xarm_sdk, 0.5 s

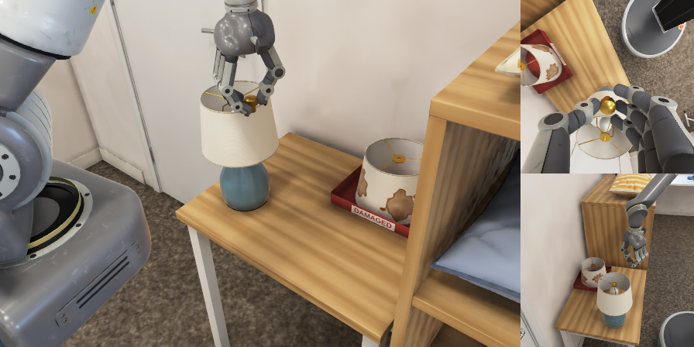R 568 39 372, 1 0 -100, -77 64 -1, 23, tips 0 -23 176, 30 19 177, 0 23 179, -30 17 177. Camera -106 -438 786, 66 46 -59, 53 -85 -7
arm.set_servo_cartesian([567.7, 38.6, 372.4, -179.5, 0.2, -129.6])
arm.set_gripper_position(128)
arm.move_thumb(0.0, -23.4, 175.7)
arm.move_index(30.3, 19.0, 176.7)
arm.move_middle(0.0, 22.8, 178.8)
arm.move_ring(-30.3, 17.4, 176.6)

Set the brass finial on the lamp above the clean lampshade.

arm.set_servo_cartesian([636.5, 120.5, 377.7, -179.8, 0.1, -88.9])
arm.set_gripper_position(43)
arm.move_thumb(0.0, -17.4, 173.8)
arm.move_index(30.3, 17.9, 176.7)
arm.move_middle(0.0, 14.6, 175.9)
arm.move_ring(-30.3, 15.9, 176.9)
